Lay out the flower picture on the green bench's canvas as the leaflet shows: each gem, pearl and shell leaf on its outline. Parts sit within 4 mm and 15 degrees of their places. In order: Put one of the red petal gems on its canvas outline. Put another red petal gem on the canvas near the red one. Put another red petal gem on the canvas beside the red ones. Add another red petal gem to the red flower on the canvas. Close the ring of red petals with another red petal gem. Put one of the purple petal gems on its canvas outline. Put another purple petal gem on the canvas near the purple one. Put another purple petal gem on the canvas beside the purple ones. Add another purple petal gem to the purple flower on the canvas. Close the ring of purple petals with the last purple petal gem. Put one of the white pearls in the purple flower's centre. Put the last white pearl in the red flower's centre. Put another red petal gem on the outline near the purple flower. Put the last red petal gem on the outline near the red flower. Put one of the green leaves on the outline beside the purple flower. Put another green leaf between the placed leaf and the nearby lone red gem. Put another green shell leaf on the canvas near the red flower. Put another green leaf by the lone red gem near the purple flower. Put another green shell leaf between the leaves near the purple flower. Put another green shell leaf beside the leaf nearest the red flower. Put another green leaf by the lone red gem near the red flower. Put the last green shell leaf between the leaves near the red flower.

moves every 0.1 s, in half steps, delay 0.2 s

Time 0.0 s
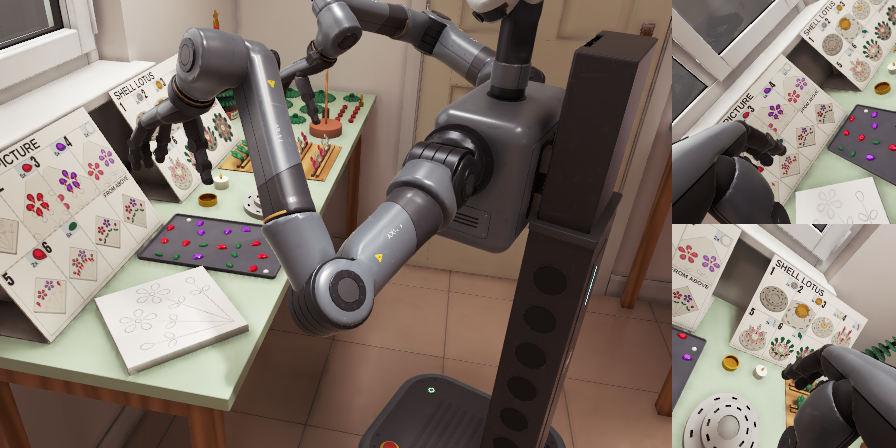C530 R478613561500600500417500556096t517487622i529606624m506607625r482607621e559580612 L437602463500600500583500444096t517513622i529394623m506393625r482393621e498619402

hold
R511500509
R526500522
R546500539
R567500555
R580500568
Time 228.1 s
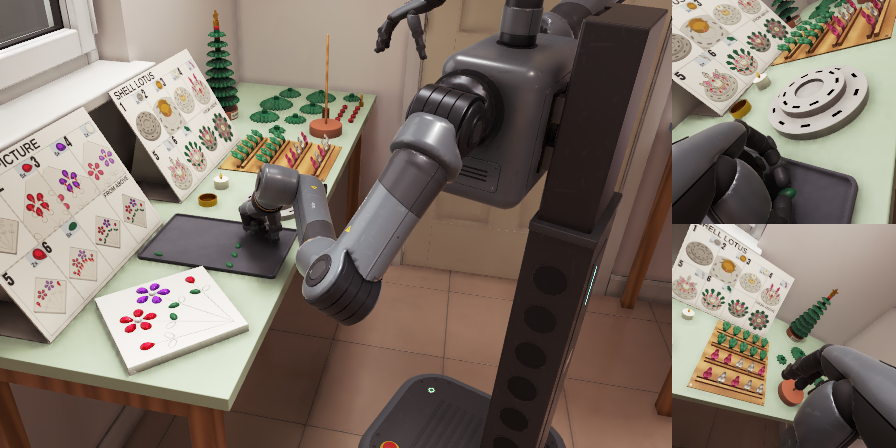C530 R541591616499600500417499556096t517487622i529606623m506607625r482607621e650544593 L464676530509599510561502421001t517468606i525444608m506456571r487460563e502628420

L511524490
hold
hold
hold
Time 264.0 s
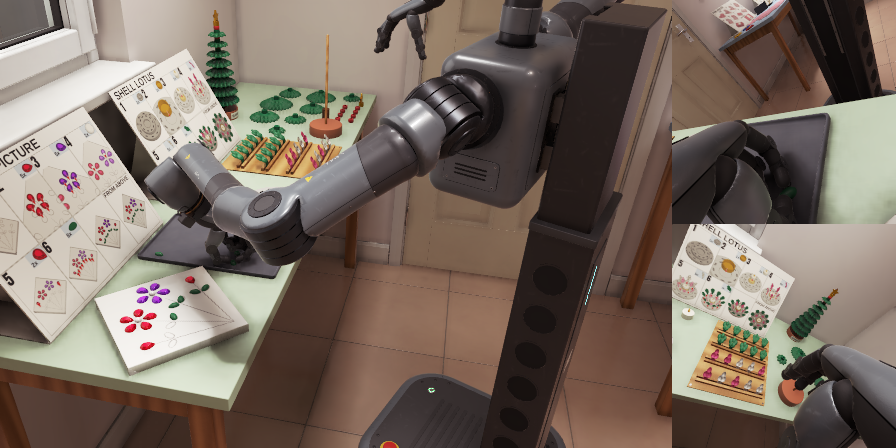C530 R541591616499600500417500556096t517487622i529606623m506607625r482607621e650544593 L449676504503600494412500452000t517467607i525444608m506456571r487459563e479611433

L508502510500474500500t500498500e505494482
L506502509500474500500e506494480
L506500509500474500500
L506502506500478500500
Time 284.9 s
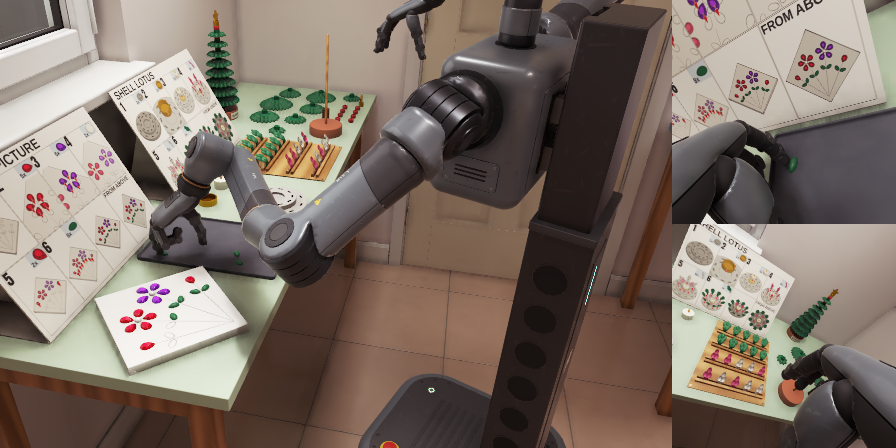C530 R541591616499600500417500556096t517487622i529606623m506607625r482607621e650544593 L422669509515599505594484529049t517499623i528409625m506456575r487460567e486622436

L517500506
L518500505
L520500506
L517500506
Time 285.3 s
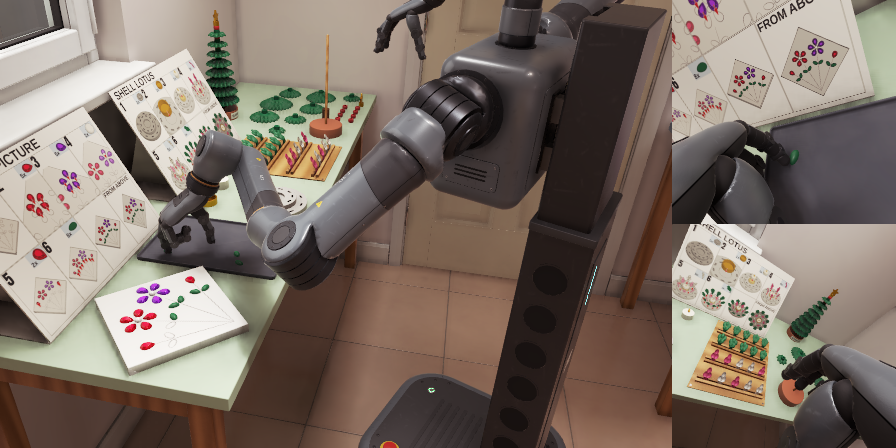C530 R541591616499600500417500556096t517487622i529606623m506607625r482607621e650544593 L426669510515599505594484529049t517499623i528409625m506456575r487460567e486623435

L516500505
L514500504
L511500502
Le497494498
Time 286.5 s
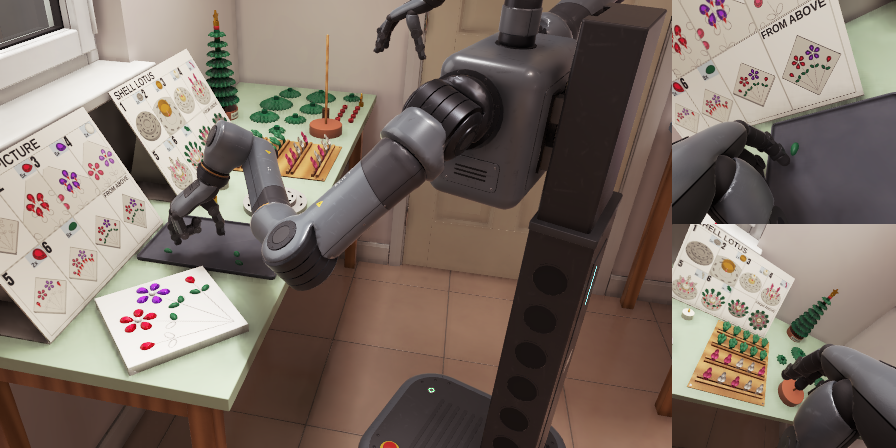C530 R541591616499600500417500556096t517487622i529606623m506607625r482607621e650544593 L430664512515599505594484529049t517499623i528409625m506456575r487460567e487623435

hold
L497502501499492502500t500495497i500505495
L490504501500486504500t500490489i499510487
L484506499501480506500t500487485i499512485
L479510499500478507500t500490487i499510489
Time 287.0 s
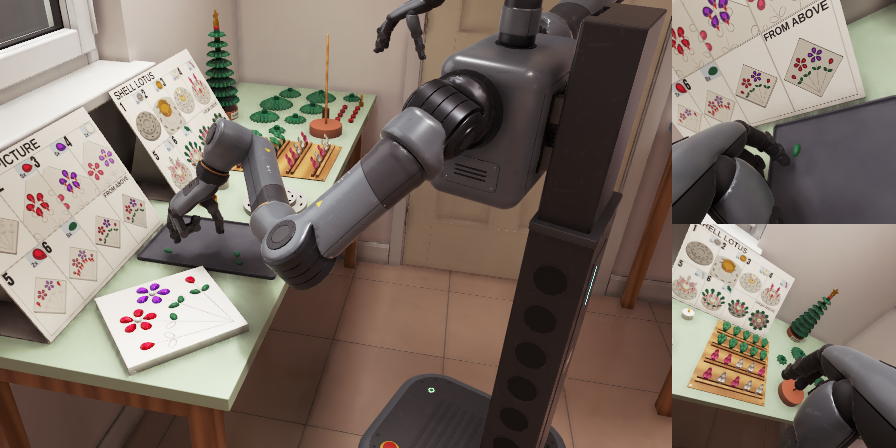C530 R541591616499600500417500556096t517487622i529606623m506607625r482607621e650544593 L430663512514599505594485532047t517497623i527411624m506456575r487460567e486623435

L477510499500476507500t500491493i499510495
L474510500500476507500t500490498i499510499
L474510500497476508500t500488500i499511500
L474508500497476508500i499505500
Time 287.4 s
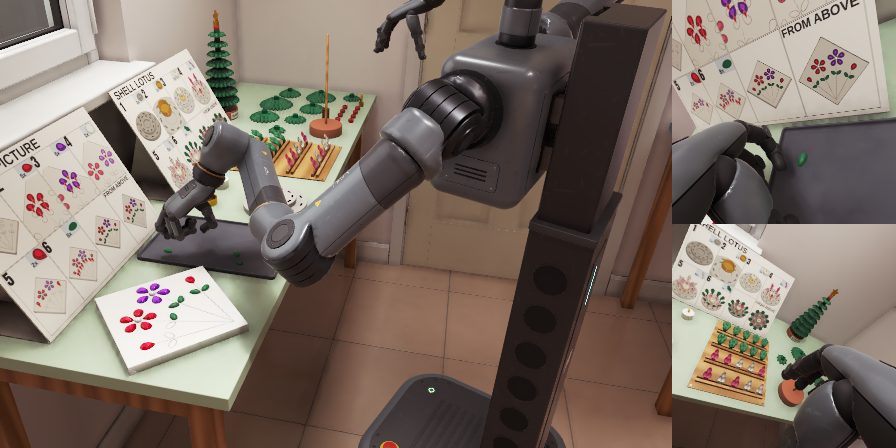C530 R541591616499600500417500556096t517487622i529606623m506607625r482607621e650544593 L425665512509599507588489546025t517483608i526426609m506456575r487460567e486625439

L474502500500476507500t500494500i499505500
L474502500498476506500t500506499i500502499
L474502500497476508500t500506499i500503499m500500498r500500498
L478508500497478508500t500501500i500501500m500500501r500501500
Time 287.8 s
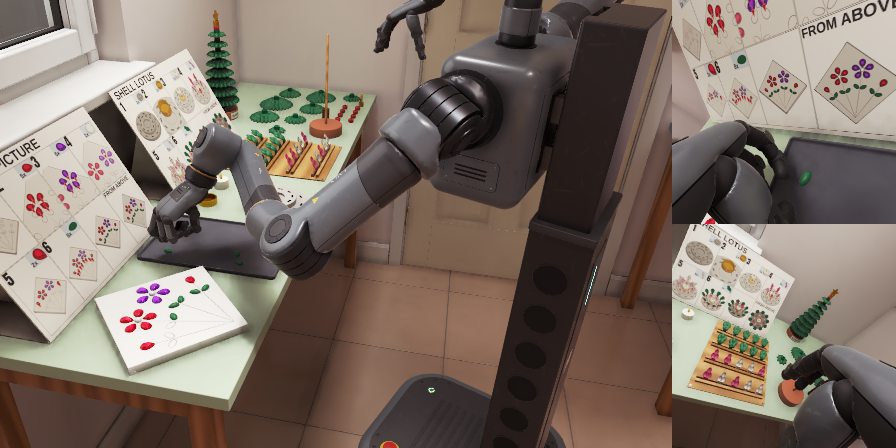C530 R541591616499600500417500556096t517487622i529606623m506607625r482607621e650544593 L420667511502600507579494561009t517471608i526436609m506456575r487460567e485626445

L483514501498480506500m500500501r500500501
L488518500498484503500t500496500m500500501r500500501
L493512500498492503500t500500499
Lt500499499i500502499m500500498r500500498
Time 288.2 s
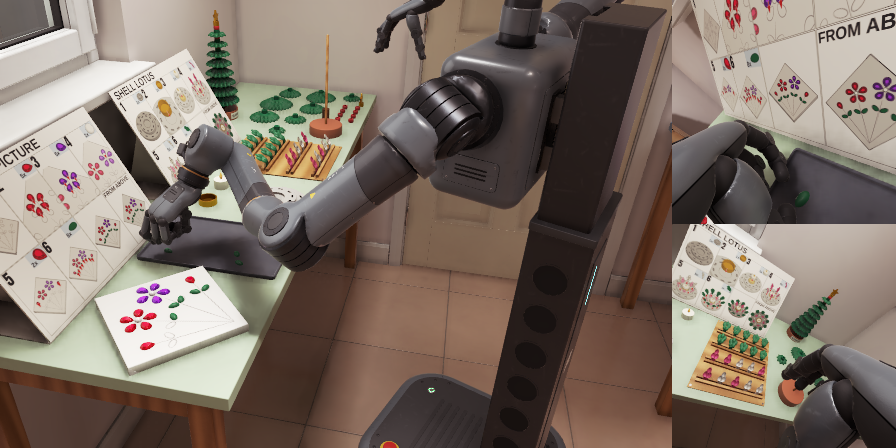C530 R541591616499600500417500556096t517487622i529606623m506607625r482607621e650544593 L414669511496600505567499574010t517474608i525438609m506456575r487460566e484626452

Lt500498500i500499500m500500499r500500501
Lt500499500i500501499r500500499
L501502498t500499500m500500499r500500499
L502514501m500500498r500500497e498498496
L502524501m500500497
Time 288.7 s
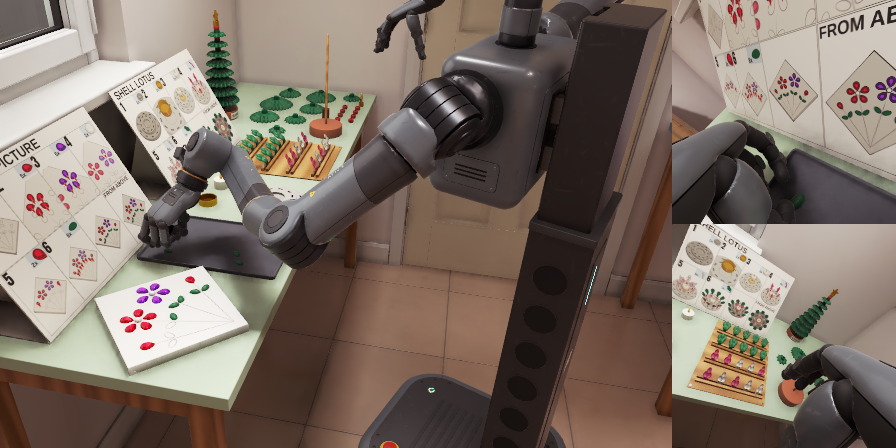C530 R541591616499600500417500556096t517487622i529606623m506607625r482607621e650544593 L413670511495600504565500576008t517472607i525438609m506456574r487460567e484626454

L502524501500498500500t500499500i500499501m500500502r500500502
L503518499
L500512500
L500508500
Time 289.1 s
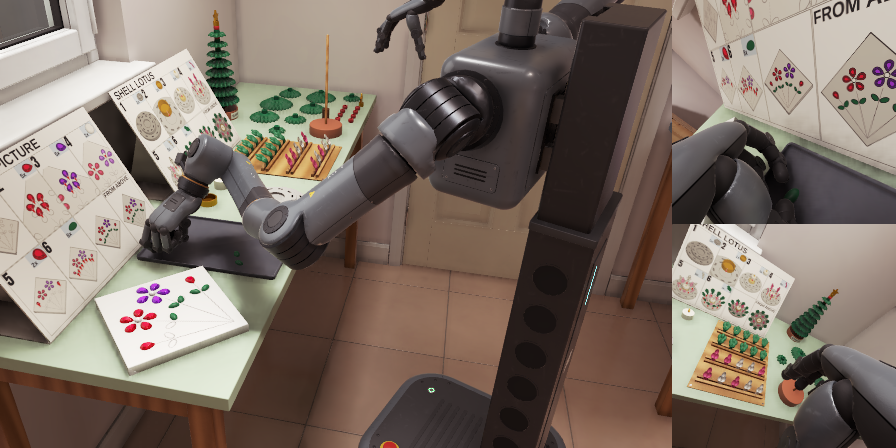C530 R541591616499600500417500556096t517487622i529606623m506607625r482607621e650544593 L414674511495600504564500577007t517471607i525439608m506456572r487460564e484627454

hold
Li500499500
Lt500499501
hold
Lt500498501i500502501
Lt500496500i500504500
Li500505500
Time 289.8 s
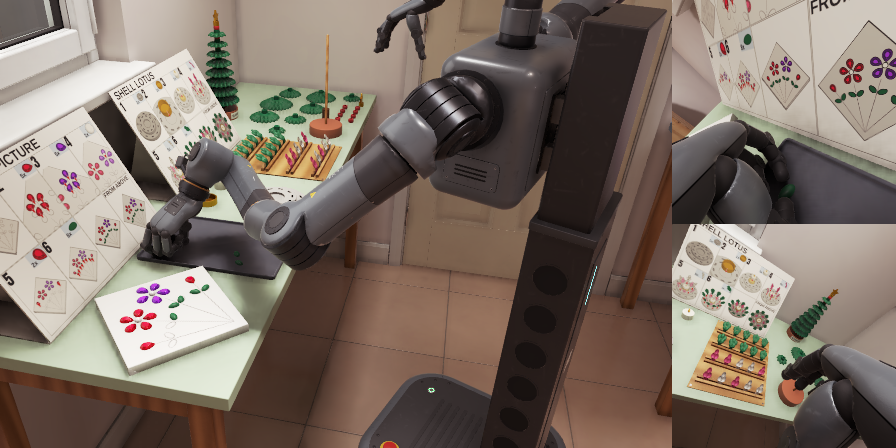C530 R541591616499600500417500556096t517487622i529606623m506607625r482607621e650544593 L414675512494600504564500577006t517470607i525437609m506456575r487460567e484627454

Lt500497500i500505500
Lt500498500i500505500
Lt500498500i500505500
Lt500501499i500501499m500500499r500500499
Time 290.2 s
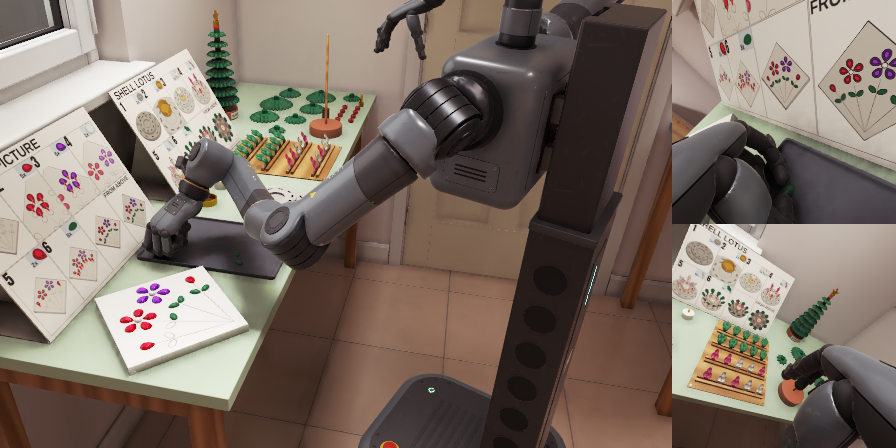C530 R541591616499600500417500556096t517487622i529606623m506607625r482607621e650544593 L414676512494600504564500577001t517466607i525442609m506456575r487460567e484627454

Lm500500498r500500498
L501504498501502498500m500500497r500500497
L501502498500508500500t500498500i500502500
L500500500500516500500
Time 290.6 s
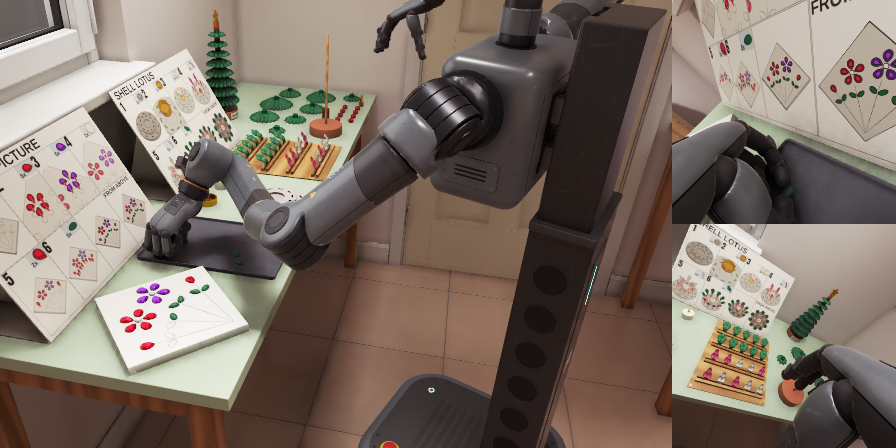C530 R541591616499600500417500556096t517487622i529606623m506607625r482607621e650544593 L414676512494600504564500577001t517467607i525444609m506456574r487460566e484627454

L500500500500522500500m500500499
L498500499500526500500
L498500499500528500500
L500500500500528500500
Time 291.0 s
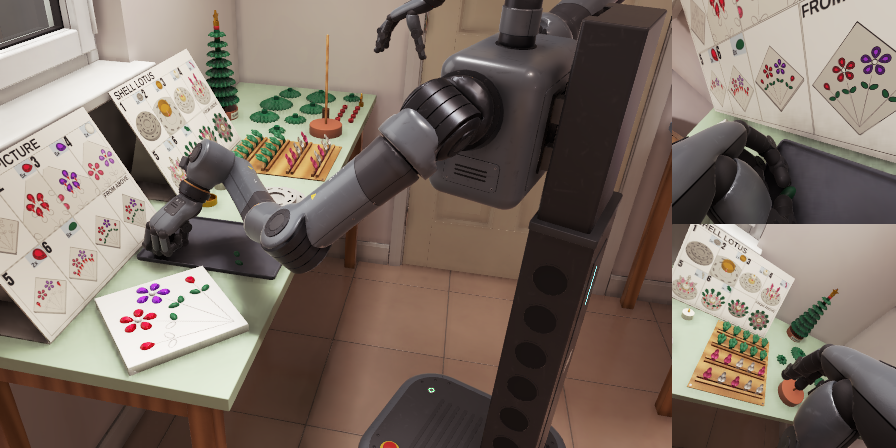C530 R541591616499600500417500556096t517487622i529606623m506607625r482607621e650544593 L414675511495600505572500570000t517467607i525444609m506456572r487460564e484627450

L500502500500528500500
L498502499500526500500
L498500499500526500500
L498500499502528501500
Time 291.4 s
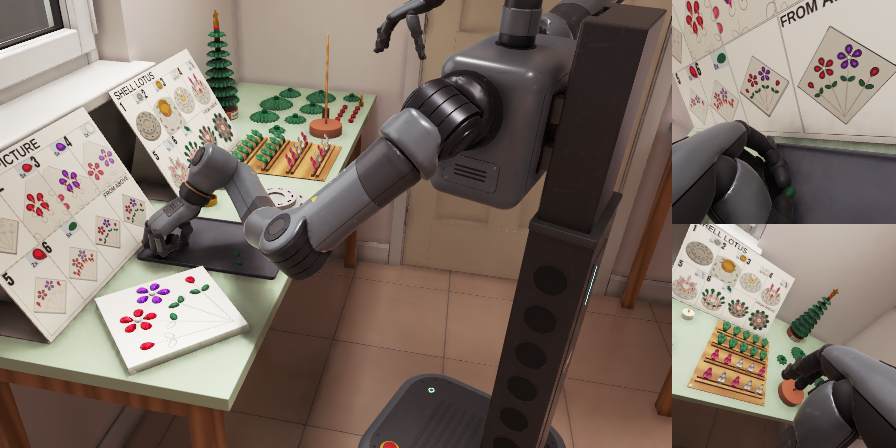C530 R541591616499600500417500556096t517487622i529606623m506607625r482607621e650544593 L414675511496600505585500553000t517467607i525444609m506456571r487460564e485626444

L500502500503528499500e498484470
L500502500500528500500
L500500500500528500500
L498502499500526500500
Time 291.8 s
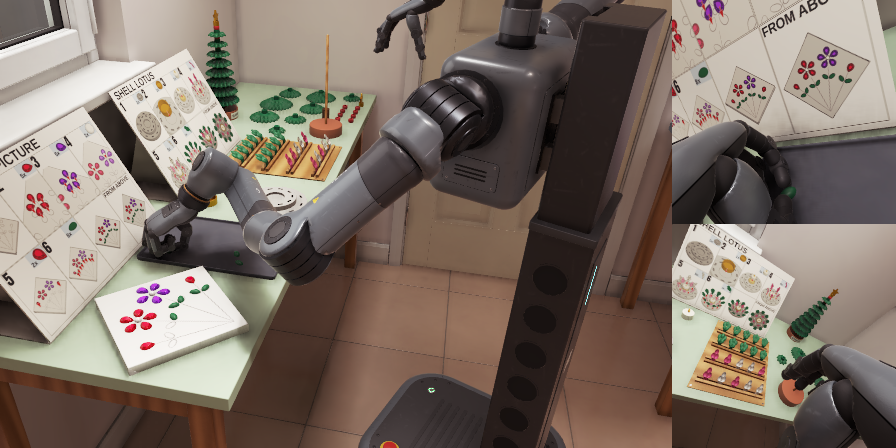C530 R541591616499600500417500556096t517487622i529606623m506607625r482607621e650544593 L414675511498600507594500535000t517467607i525444609m506456571r487460564e485623438

L498502499500526500500
L498500499500528500500
L497500501501528498500
L498502499500526500500
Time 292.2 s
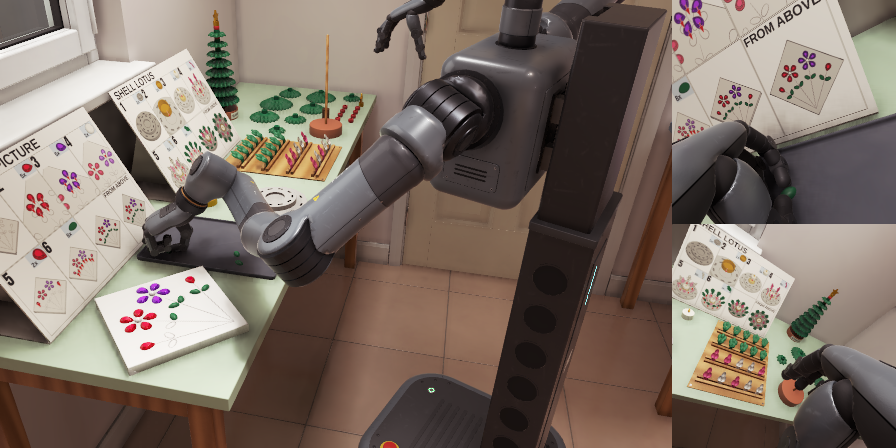C530 R541591616499600500417500556096t517487622i529606623m506607625r482607621e650544593 L414675511499600506599500515000t517467607i525444609m506456571r487460564e485620433

L500500500502526501500
L500500500502526501500
L499500502500528500500
L498502499500528500500
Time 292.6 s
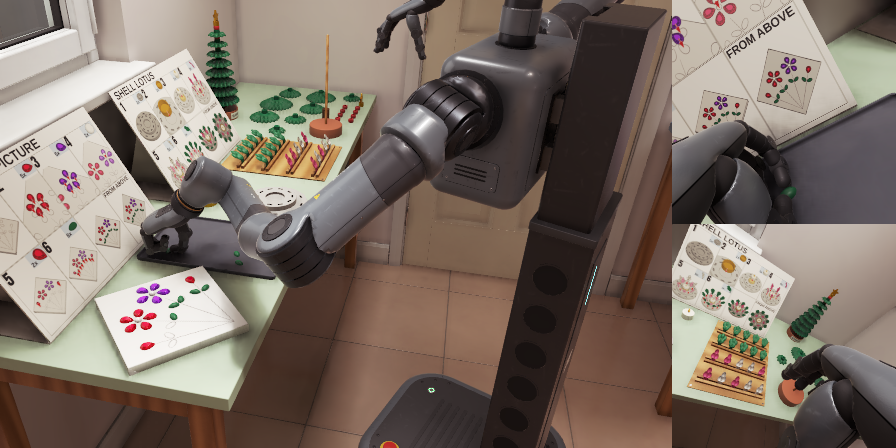C530 R541591616499600500417500556096t517487622i529606623m506607625r482607621e650544593 L413675511500600507600500495000t517467607i525444609m506456571r487460564e485618429

L498502499500528500500e495478485
L498500499500526500500
L498500499501526498500
L500500500501528498500
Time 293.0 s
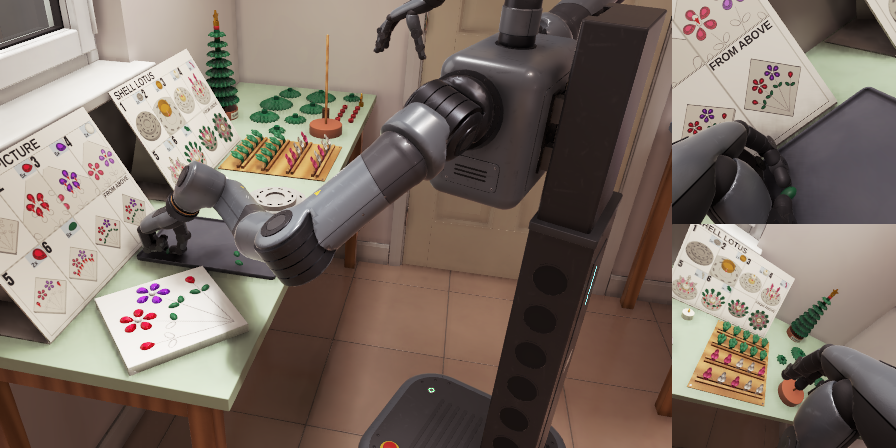C530 R541591616499600500417500556096t517487622i529606623m506607625r482607621e650544593 L413675511502600506597500474000t517467607i525444609m506456571r487460564e485614426

L500500500500528500500
L500500500502526501500
L498500499502522501500
L498500499500518500500
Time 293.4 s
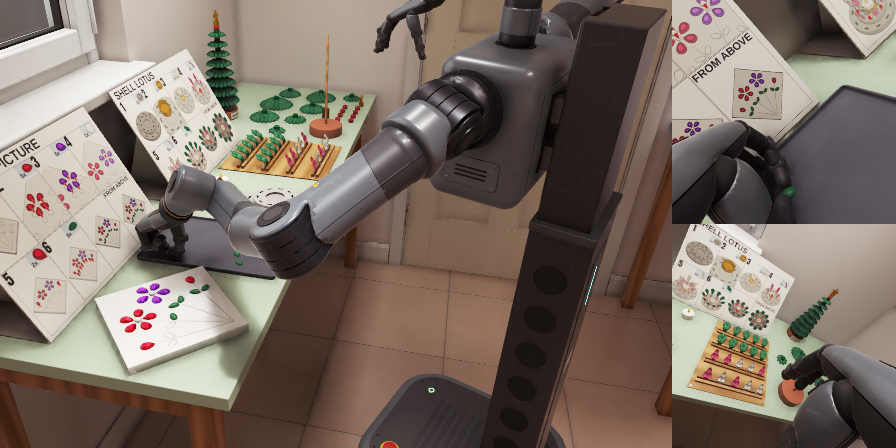C530 R541591616499600500417500556096t517487622i529606623m506607625r482607621e650544593 L413675511503600506589500455000t517467607i525444609m506456571r487460564e484610424

hold
hold
hold
hold
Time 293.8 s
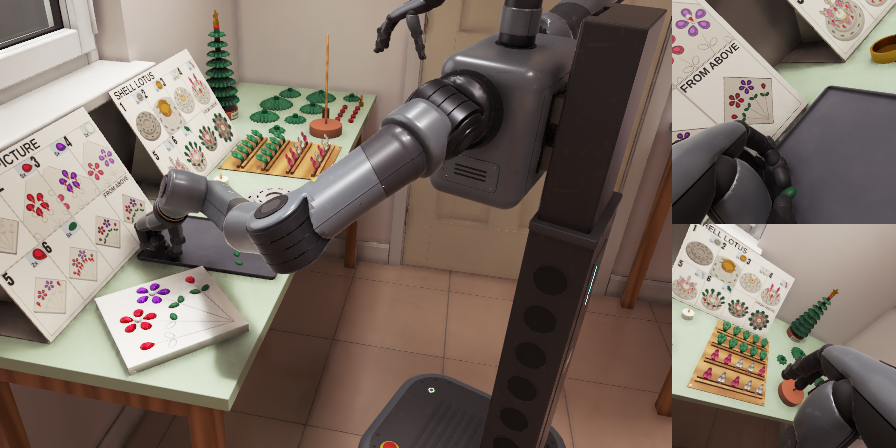C530 R541591616499600500417500556096t517487622i529606623m506607625r482607621e650544593 L413675511504600505583500444000t517466607i525444609m506456571r487460564e483607423

Lt501500500i500501500
Lt500501500i500499500
Lt500502500i500498500
Lt499503500i500497500
Lt500504500i501494500m500500502r500500501
Lt500503500
Lt500501500m500500502r500500502
Lm500500502
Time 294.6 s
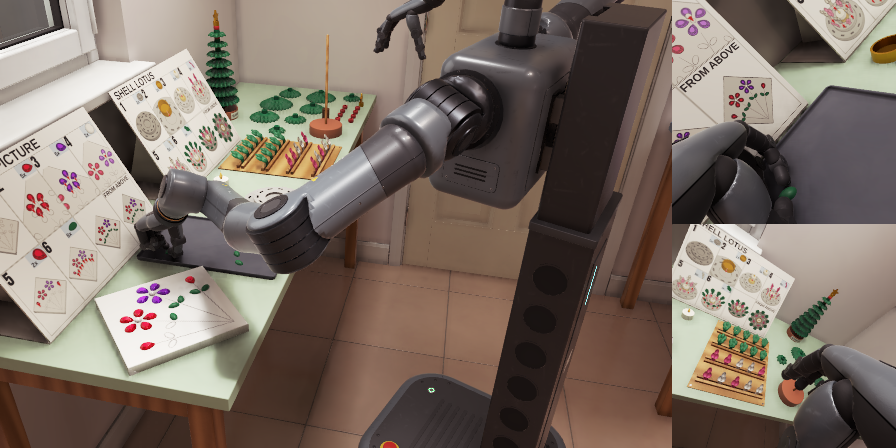C530 R541591616499600500417500556096t517487622i529606623m506607625r482607621e650544593 L413675511504600506583500444004t517469607i525441609m506456572r487460564e483607423

Lr500500502
L500498500
L502494501
L502488501
L500480500
